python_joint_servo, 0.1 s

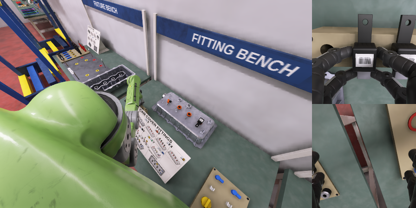R joints 77 -50 90 72 122 146 -21, 147 -493 168, 0 0 -100, 42 91 0, 126, tips 18 -74 147, 18 74 147, -18 74 147, -18 -74 147. L joints 41 1 58 36 39 -118 -99, 436 512 71, -1 0 -100, 13 99 0, 27, tips 18 22 146, 18 -22 146, -18 -16 144, -18 16 145. Torso joints 841. Base. Head 38 53. Camera 91 47 805, 47 37 -80, 61 -79 0
right.servo_j([1.351, -0.875, 1.567, 1.263, 2.122, 2.546, -0.362])
right.gripper.move(0.126)
right.move_thumb(0.018, -0.074, 0.147)
right.move_index(0.018, 0.074, 0.147)
right.move_middle(-0.018, 0.074, 0.147)
right.move_ring(-0.018, -0.074, 0.147)
left.servo_j([0.721, 0.025, 1.015, 0.625, 0.684, -2.052, -1.736])
left.gripper.move(0.027)
left.move_thumb(0.018, 0.022, 0.146)
left.move_index(0.018, -0.022, 0.146)
left.move_middle(-0.018, -0.016, 0.144)
left.move_ring(-0.018, 0.016, 0.145)
torso.move(0.841)
base.move(0.000, 0.000, 0.000)
head.move(0.662, 0.925)

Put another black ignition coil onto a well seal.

right.servo_j([1.353, -0.875, 1.566, 1.262, 2.123, 2.545, -0.363])
left.servo_j([0.721, 0.018, 1.034, 0.625, 0.695, -2.070, -1.726])
left.gripper.move(0.013)
left.move_thumb(0.018, -0.002, 0.135)
left.move_index(0.018, 0.013, 0.128)
left.move_middle(-0.018, 0.011, 0.131)
left.move_ring(-0.018, -0.011, 0.131)
head.move(0.659, 0.924)
